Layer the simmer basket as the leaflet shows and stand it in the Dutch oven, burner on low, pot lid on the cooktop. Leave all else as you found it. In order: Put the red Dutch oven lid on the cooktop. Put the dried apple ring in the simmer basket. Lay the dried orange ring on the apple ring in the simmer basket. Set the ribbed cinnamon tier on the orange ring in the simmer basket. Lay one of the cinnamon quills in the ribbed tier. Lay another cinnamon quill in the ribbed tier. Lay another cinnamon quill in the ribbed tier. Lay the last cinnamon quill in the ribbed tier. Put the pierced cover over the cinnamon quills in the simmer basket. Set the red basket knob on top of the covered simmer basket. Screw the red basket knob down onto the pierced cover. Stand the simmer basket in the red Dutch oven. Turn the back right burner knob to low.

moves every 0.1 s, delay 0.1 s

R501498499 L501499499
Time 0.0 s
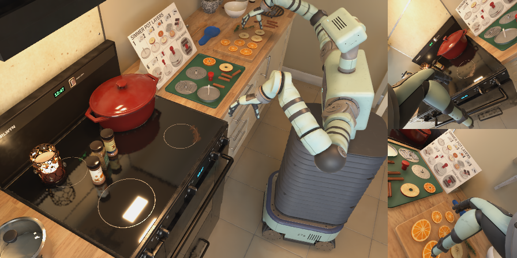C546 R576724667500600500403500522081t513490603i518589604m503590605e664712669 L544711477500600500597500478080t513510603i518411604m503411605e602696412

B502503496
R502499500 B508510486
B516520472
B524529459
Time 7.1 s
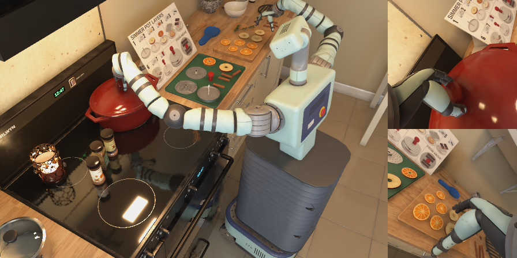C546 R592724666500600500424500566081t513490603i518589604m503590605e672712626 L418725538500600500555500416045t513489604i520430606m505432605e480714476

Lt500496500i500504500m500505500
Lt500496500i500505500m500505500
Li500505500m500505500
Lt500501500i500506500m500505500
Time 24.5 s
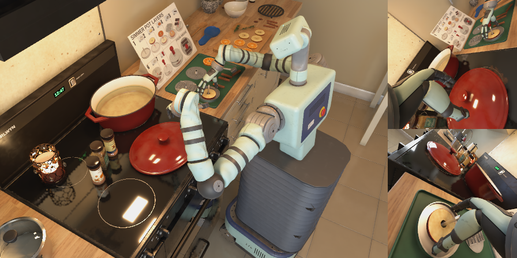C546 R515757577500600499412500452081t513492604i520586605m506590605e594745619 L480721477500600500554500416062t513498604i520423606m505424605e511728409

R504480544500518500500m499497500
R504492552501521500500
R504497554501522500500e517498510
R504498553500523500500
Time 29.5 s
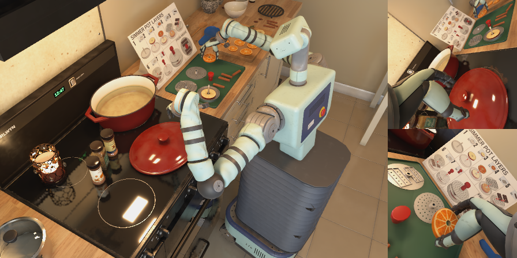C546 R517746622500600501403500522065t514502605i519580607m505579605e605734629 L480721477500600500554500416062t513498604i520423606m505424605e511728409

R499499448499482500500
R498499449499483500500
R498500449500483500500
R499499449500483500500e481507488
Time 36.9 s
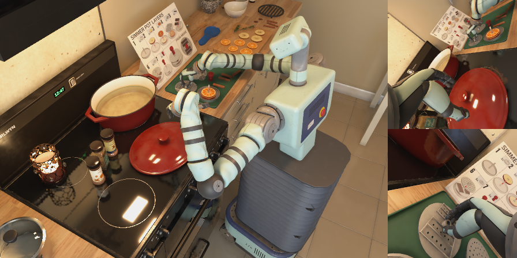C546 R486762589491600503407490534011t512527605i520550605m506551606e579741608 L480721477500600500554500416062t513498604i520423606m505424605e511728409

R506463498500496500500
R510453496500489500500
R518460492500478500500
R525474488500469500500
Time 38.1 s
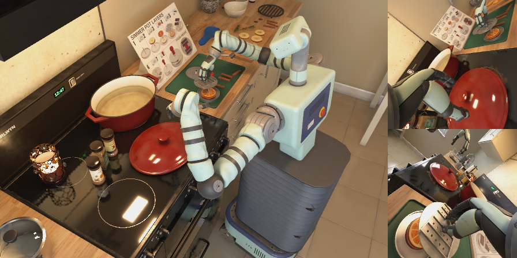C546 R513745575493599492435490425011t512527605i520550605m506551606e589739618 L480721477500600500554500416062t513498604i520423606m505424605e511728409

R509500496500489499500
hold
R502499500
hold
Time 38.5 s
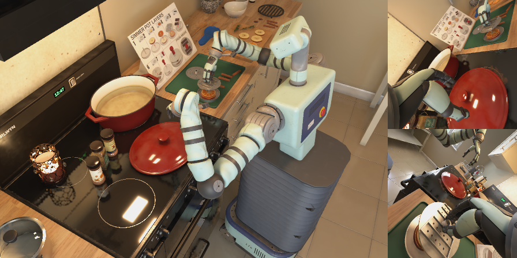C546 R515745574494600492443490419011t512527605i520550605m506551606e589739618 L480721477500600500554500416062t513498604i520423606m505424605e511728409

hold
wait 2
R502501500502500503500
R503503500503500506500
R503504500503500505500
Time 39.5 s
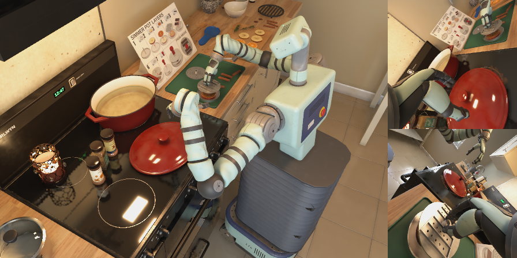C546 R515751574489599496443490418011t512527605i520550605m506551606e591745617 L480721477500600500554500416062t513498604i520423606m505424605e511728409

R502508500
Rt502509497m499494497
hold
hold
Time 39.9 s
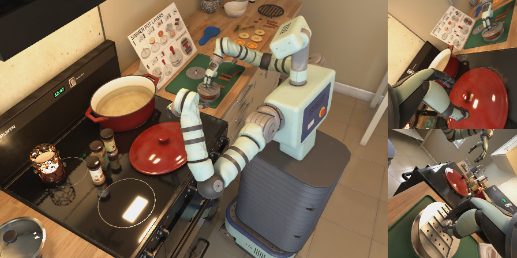C546 R515753574489599496443490418011t513527604i520551605m505550606e592746617 L480721477500600500554500416062t513498604i520423606m505424605e511728409

R501505500
R501511500
R502511500
R502509500t500506498i500497499m500496498
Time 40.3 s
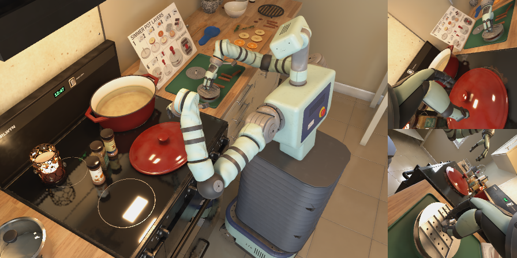C546 R515757574489599496443490418011t514527604i520551605m505550606e593749616 L480721477500600500554500416062t513498604i520423606m505424605e511728409

R502505500t500502500i500499500m500499500
Rt500499500i500501500m500501500
Rt500499500i500502500m500502500
Rt500498500i500502500m500503500
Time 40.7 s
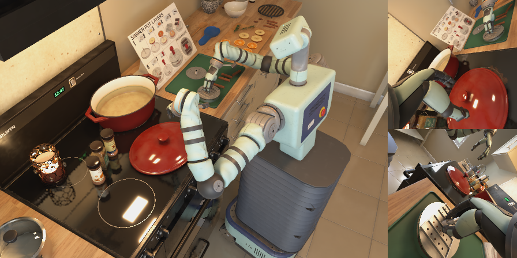C546 R515759574489599496443490418013t513526605i520552605m505551606e593750616 L480721477500600500554500416062t513498604i520423606m505424605e511728409

Rt500497500i500503500m500503500
Rt500494500i500506500m500507500
Ri500507500
Ri500504500
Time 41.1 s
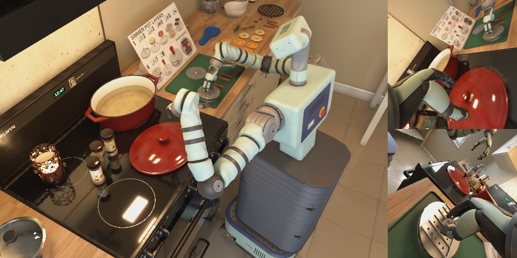C546 R515759574489599496443490418024t513521605i520558605m505557606e593750616 L480721477500600500554500416062t513498604i520423606m505424605e511728409

hold
Rt500499500
hold
Rt499498500
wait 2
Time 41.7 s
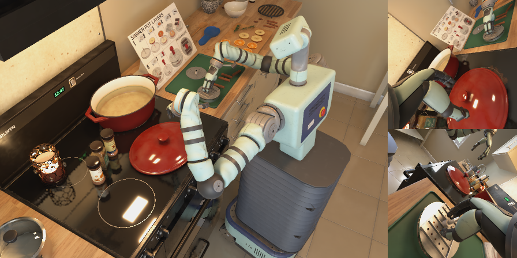C546 R515759574489599496443490418027t513520604i520559605m505559606e593750616 L480721477500600500554500416062t513498604i520423606m505424605e511728409

hold
R501489500e496497499
R501478500
R502463501
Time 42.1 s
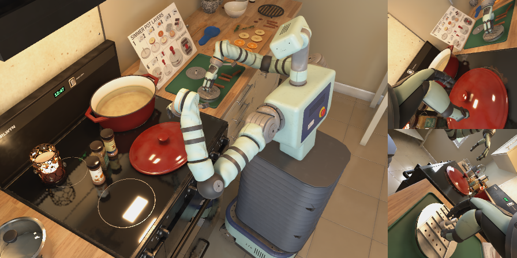C546 R515754574489599496443490418028t512519604i520559605m505559606e592748616 L480721477500600500554500416062t513498604i520423606m505424605e511728409

R504455504500504500500t500498500i500503500m500503499
R511469514499516499500t500492500i500508500m500509499
R519490525498528498500t500487500i500513500m500514500e526496518
R523502530498534497500t500483500i500516500m500517500e533503518
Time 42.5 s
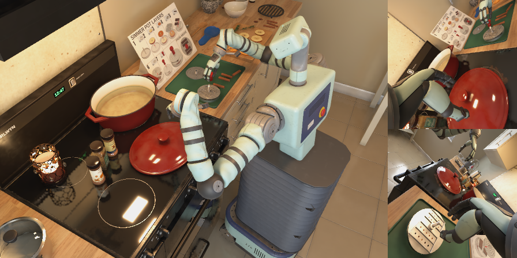C546 R519742580489599497426490434042t512512604i520567605m505567605e596739623 L480721477500600500554500416062t513498604i520423606m505424605e511728409

R523507532499536497500t500483500i500516500m500517500
R522509531499536497500i500512500
R521509530499535497500
R521509531499535497500e527494510
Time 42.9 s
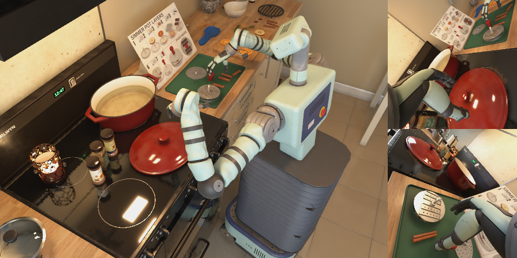C546 R528746594493600500402493482075t512496605i520584606m505583605e611738630 L480720477500600500554500416062t513498604i520423606m505424605e511728409

R522509531498536497500e524493508
R522509531498536497500e521490507
R521509530499534496500
R517506525499528497500
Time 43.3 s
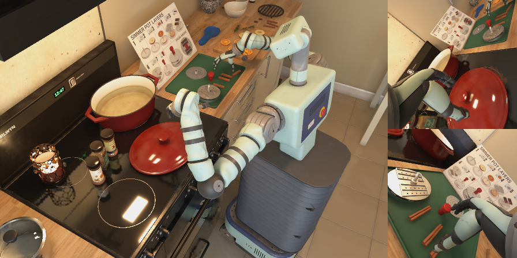C546 R537751608498600500406498535076t512495604i520584606m505584605e621733634 L480720477500600500554500416062t513498604i520423606m505424605e511728409

R513504517499520498500
R507502509500510499500
hold
hold
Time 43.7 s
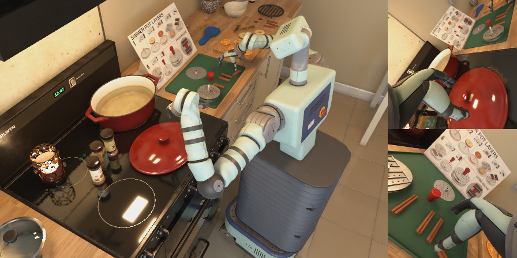C546 R541753613500600500415500552076t512495604i520584606m505584605e624731635 L480721477500600500554500416062t513498604i520423606m505424605e511728409

R501498499500500500500
hold
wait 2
R502505500
R502512500
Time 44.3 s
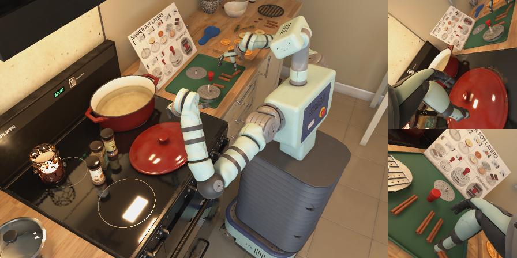C546 R541754613500600500415500552076t512495604i520584606m505584605e624731634 L480721477500600500554500416062t513498604i520423606m505424605e511728409

R501520500
R501525500t501503500i500498500m500497500
R502521501t501505500i500496500m500495500
R502514501i500496500m500495500
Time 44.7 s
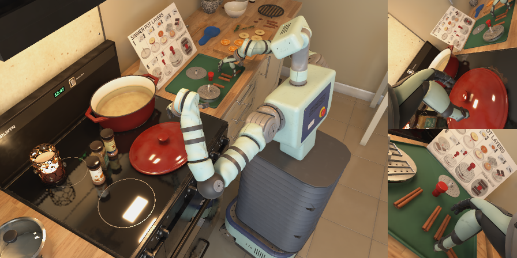C546 R541763613500600500415500552071t513498605i520582606m505581605e626738633 L480721477500600500554500416062t513498604i520423606m505424605e511728409

R501506500500500500500t500505500i500496500m500495500
Rt500505500i500496500m500495500
Rt500505500i500496500m500495500
Rt500505500i500496500m500495500
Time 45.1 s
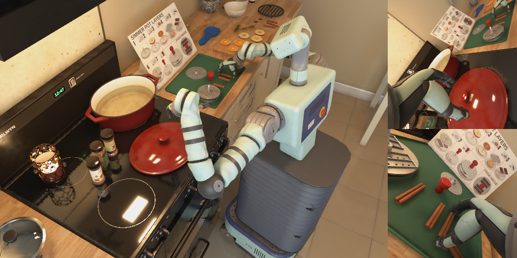C546 R541765613500600500415500552061t513503605i520577606m505576605e626739633 L480721477500600500554500416062t513498604i520423606m505424605e511728409

Rt500499500i500496500m501500500
Rt500501500i500501500m500499500
R502497500t500506500i499500500m500498500
R501489500t500512500i499498500m500495500
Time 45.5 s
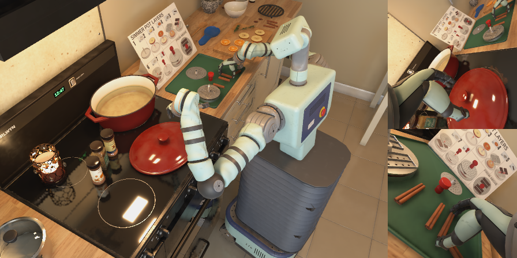C546 R541765613500600500415500552060t513503604i520576606m505575605e626739633 L480721477500600500554500416062t513498604i520423606m505424605e511728409

R501478499t500513500i499495500m500494500
R499464496t500511500i500495500e488479504
R495454491500501500500t500511500i500494500m500493499e481472504
R485464477500503500500e466473499
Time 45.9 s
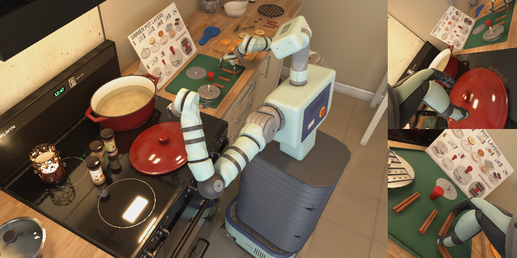C546 R539751611500600500415500553058t513505605i520575605m505575605e621730634 L480720477500600500554500416062t513498604i520423606m505424605e511728409

R476481463500504500500e453479493
R471493456500505500500e447484486
R469498455500505500500e447486481
R469499454500505500500e448487476
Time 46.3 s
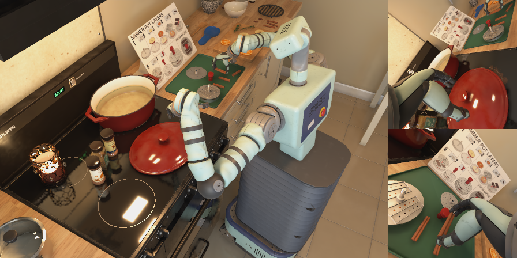C546 R527746593501600500419500559058t513505605i520575605m505575605e599721629 L480721477500600500554500416062t513498604i520423606m505424605e511728409

R471500454500505501500e451488471
R471499455500505501500e455488468
R473499457499505501500e459490466
R479500466499504501500e470494472
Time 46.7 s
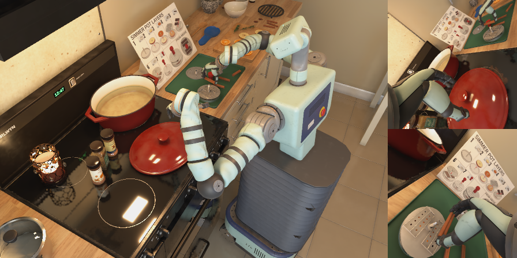C546 R513747573501600500424500565058t513505605i520575605m505575605e579715615 L480721477500600500554500416062t513498604i520423606m505424605e511728409

R486499478e481497480
R494498490e491500489
R500498497e497502496
hold
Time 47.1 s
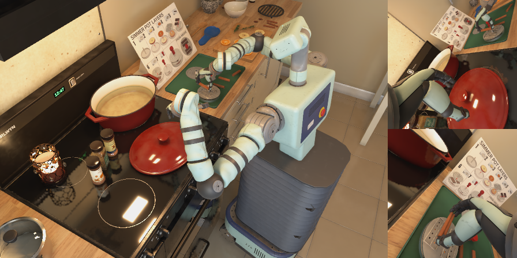C546 R509747567500600500425500566058t513505605i520575605m505575605e574714609 L480720477500600500554500416062t513498604i520423606m505424605e511728409

hold
hold
hold
R502499500500501500500
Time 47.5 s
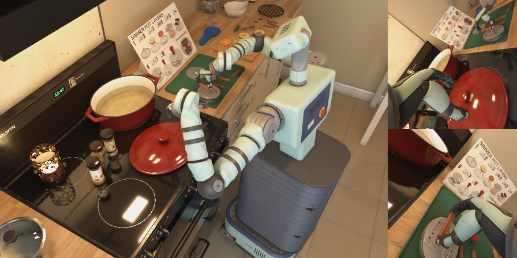C546 R509747567500600500425500566058t513505605i520575605m505575605e574714609 L480721477500600500554500416062t513498604i520423606m505424605e511728409

hold
hold
R502504501500499500500
R502511501
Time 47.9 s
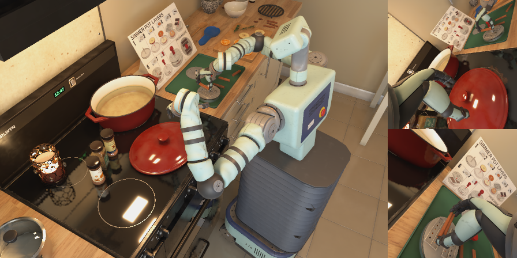C546 R509748567500600500425500566058t513505605i520575605m505575605e574714609 L480721477500600500554500416062t513498604i520423606m505424605e511728409

R502518500
R502521500500499500500
R502517500
R501511500t500509500i500496500m500495500
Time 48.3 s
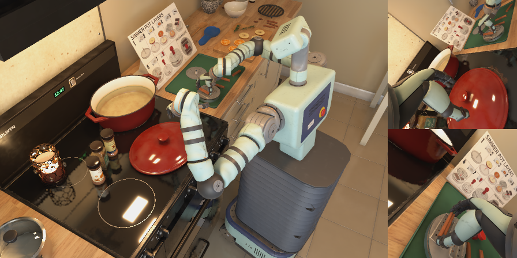C546 R510757567501600500425500566058t513505605i520575605m505575605e575721610 L480721477500600500554500416062t513498604i520423606m505424605e511728409

R501505499t500503500i500499500m500498500
Rt500499500i500501500m500501500
Rt500499500i500501500m500501500
Rt500498500i500502500m500502500
Rt500498500i500503500m500503500
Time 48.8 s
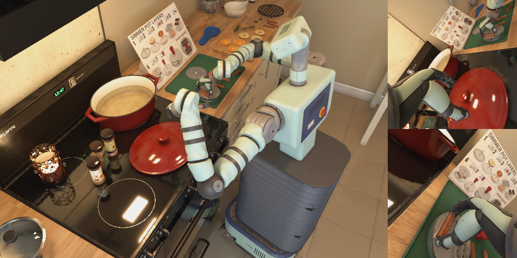C546 R509758567501600500425500566061t513503605i520576605m505576605e575722609 L480721477500600500554500416062t513498604i520423606m505424605e511728409

Rt500496500i500504500m500504500
hold
Rm500502500
Rt500499500
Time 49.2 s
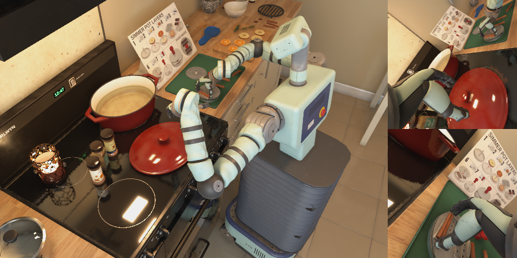C546 R509758567501600500425500566069t513498604i520580605m505580605e575722610 L480721477500600500554500416062t513498604i520423606m505424605e511728409

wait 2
R502490500e500499500
R503482502500498501500t500497500i500503500m500503500
R512479512500490501500
R522481524500481500500m500503500
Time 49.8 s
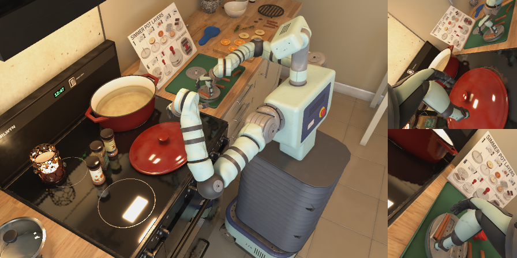C546 R510754568500600500422500563073t512497604i520582605m505582605e578720613 L480721477500600500554500416062t513498604i520423606m505424605e511728409

R530489533499474499500
R534497538499470500500e553534532
R535501539500468500500e558536527
R534502539501468500500e558529520
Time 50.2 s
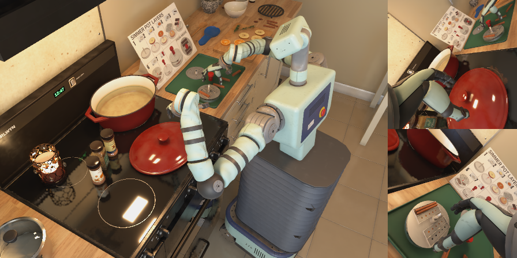C546 R523750583500600499404500527076t512495604i520583605m505584605e600733627 L480720477500600500554500416062t513498604i520423606m505424605e511728409

R534501538501467500500e556523514
R535501539500467500500e551517509
R535502539500468500500e545512506
R534502539500468499500e536507503
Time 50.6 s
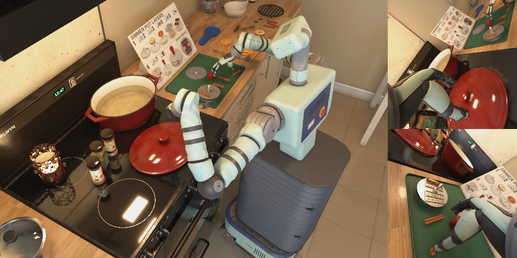C546 R538751600499600500403499478076t512495604i520583605m505584605e623741632 L480721477500600500554500416062t513498604i520423606m505424605e511728409

R533501539500468499500e527502501
R531501536500470499500e520498501
R525501527500477499500e512497502
R517500518500485500500
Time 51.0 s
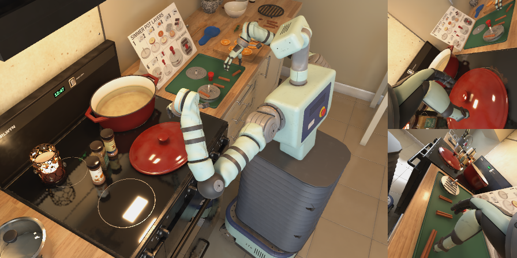C546 R551752616499600500422499437076t512495604i520583605m505584605e633741632 L480720477500600500554500416062t513498604i520423606m505424605e511728409

R508499509500492499500
hold
hold
hold
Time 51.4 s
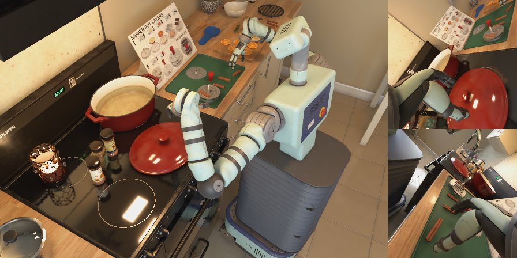C546 R554752620500600499429500429076t512495604i520583605m505584605e634740633 L480720477500600500554500416062t513498604i520423606m505424605e511728409

R502499500
hold
hold
hold
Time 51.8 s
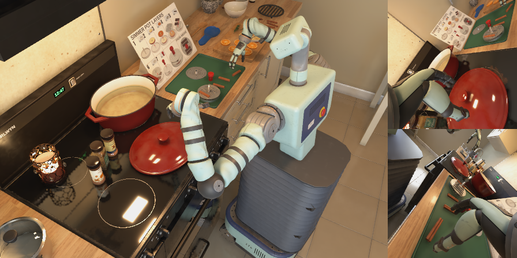C546 R554752620500600500429500430076t512495604i520583605m505584605e634740633 L480720477500600500554500416062t513498604i520423606m505424605e511728409

R501505499
R501512499
R502520499
R502525499501500501500t500503500i500497500m500497500
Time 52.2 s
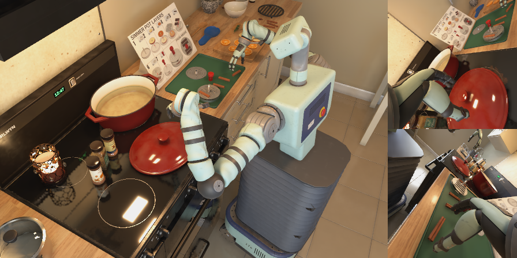C546 R554758620500600500429500430076t512495604i520583605m505584605e635743632 L480720477500600500554500416062t513498604i520423606m505424605e511728409

R502521499t500505500i500495500m500495500
R501513499t500505500i500495500m500495500
R501506500t500505500i500495500m500495500
Rt500505500i500495500m500495500
